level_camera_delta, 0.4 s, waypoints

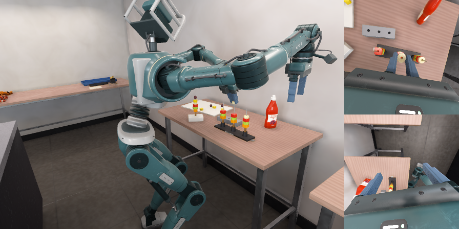R 445 211 723, 0 100 0, -69 0 -72, 110. L 322 326 1067, 36 91 22, 52 0 -85, 22. Base. Camera 518, -2 34 94, 100 6 0

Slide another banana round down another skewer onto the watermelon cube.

R500500500 L504517503500500500499 B500500500
